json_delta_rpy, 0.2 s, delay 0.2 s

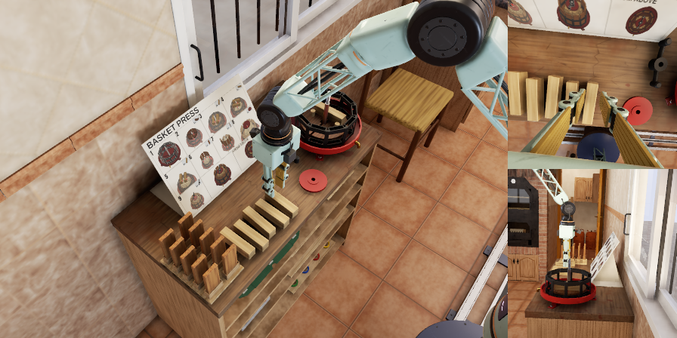R 857 153 943, 0 -1 -100, -5 -100 2, 36. Camera 375 819 2051, 41 -47 -78, -77 -64 -1

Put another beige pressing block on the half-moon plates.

{"arm": {"position": {"x": 0.5, "y": 0.2, "z": 0.0}, "rotation": {"roll": 0.1, "pitch": 0.2, "yaw": -0.6}}}
